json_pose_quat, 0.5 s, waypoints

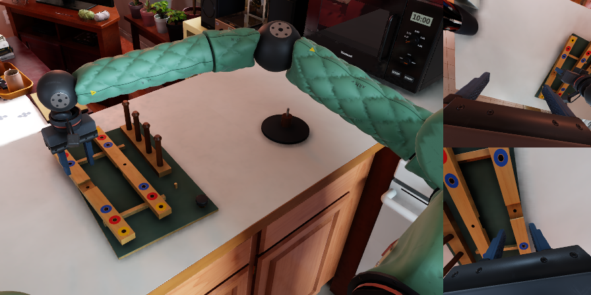R 822 278 997, 0 0 -100, 8 100 0, 49. L 826 524 1243, 0 0 -100, 0 -100 0, 110. Camera 44 547 1655, 56 -55 -62, -68 -73 2
{"right": {"position": [0.822, 0.278, 0.997], "rotation": [0.002, -0.038, -0.999, 0.002], "gripper": 0.049}, "left": {"position": [0.826, 0.524, 1.243], "rotation": [0.000, 1.000, 0.000, -0.001], "gripper": 0.110}}

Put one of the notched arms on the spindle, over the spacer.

{"right": {"position": [0.821, 0.279, 0.948], "rotation": [-0.001, -0.034, -0.999, 0.000]}}
